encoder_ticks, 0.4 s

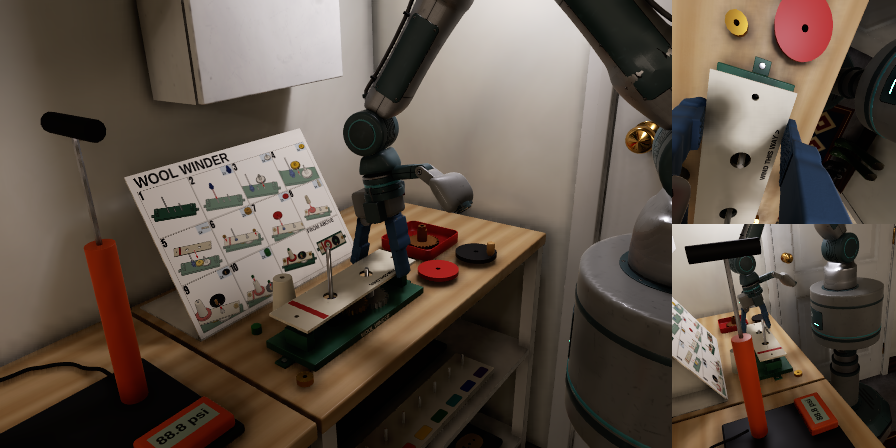R joints -21 33 116 5 43 -77, 430 169 71, -21 -2 -98, -97 -6 22, 83. Torso joints 150. Base. Camera -129 870 517, 66 -65 -37, -71 -70 -6
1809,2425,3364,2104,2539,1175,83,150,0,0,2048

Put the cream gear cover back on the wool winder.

1812,2428,3365,2115,2535,1164,72,150,0,0,2048
